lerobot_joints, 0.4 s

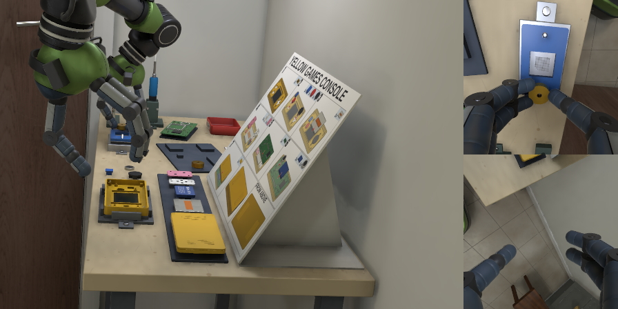R joints -12 -5 105 9 -112 13, 455 -122 189, 44 10 -89, 90 -3 44, 59, tips 0 -38 145, 12 38 147, -12 38 147. L joints 65 21 47 -27 -97 -42, 211 623 46, 0 0 -100, -94 -34 0, 15, tips 0 17 144, 12 -15 146, -12 -15 146. Torso joints 832. Base. Camera 761 -966 443, -17 95 -26, 97 20 9
{"right_j1.pos": -12.4, "right_j2.pos": -5.2, "right_j3.pos": 105.3, "right_j4.pos": 9.0, "right_j5.pos": -112.5, "right_j6.pos": 13.4, "right_grip.pos": 47, "right_thumb_x.pos": 0.0, "right_thumb_y.pos": -38.5, "right_thumb_z.pos": 145.1, "right_index_x.pos": 11.5, "right_index_y.pos": 37.9, "right_index_z.pos": 146.6, "right_middle_x.pos": -11.5, "right_middle_y.pos": 37.9, "right_middle_z.pos": 146.6, "left_j1.pos": 65.4, "left_j2.pos": 20.6, "left_j3.pos": 46.9, "left_j4.pos": -27.2, "left_j5.pos": -97.0, "left_j6.pos": -41.7, "left_grip.pos": 12, "left_thumb_x.pos": 0.0, "left_thumb_y.pos": 17.3, "left_thumb_z.pos": 144.5, "left_index_x.pos": 11.5, "left_index_y.pos": -15.1, "left_index_z.pos": 145.8, "left_middle_x.pos": -11.5, "left_middle_y.pos": -15.4, "left_middle_z.pos": 146.3, "t1.pos": 831.6, "forward.pos": 0.0, "left.pos": 0.0, "turn_left.pos": 0.0}

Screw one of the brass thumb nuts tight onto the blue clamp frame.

{"right_j1.pos": -12.3, "right_j2.pos": -5.2, "right_j3.pos": 105.4, "right_j4.pos": 9.0, "right_j5.pos": -112.5, "right_j6.pos": 13.3, "right_grip.pos": 47, "right_thumb_x.pos": 0.0, "right_thumb_y.pos": -38.8, "right_thumb_z.pos": 145.1, "right_index_x.pos": 11.5, "right_index_y.pos": 38.8, "right_index_z.pos": 146.4, "right_middle_x.pos": -11.5, "right_middle_y.pos": 38.8, "right_middle_z.pos": 146.4, "left_j1.pos": 72.6, "left_j2.pos": 26.5, "left_j3.pos": 37.4, "left_j4.pos": 2.4, "left_j5.pos": -103.8, "left_j6.pos": 2.8, "left_grip.pos": 18, "left_thumb_x.pos": 0.0, "left_thumb_y.pos": 21.4, "left_thumb_z.pos": 144.6, "left_index_x.pos": 11.5, "left_index_y.pos": -18.1, "left_index_z.pos": 145.8, "left_middle_x.pos": -11.5, "left_middle_y.pos": -18.3, "left_middle_z.pos": 146.3, "t1.pos": 831.6, "forward.pos": 0.0, "left.pos": 0.0, "turn_left.pos": 0.0}
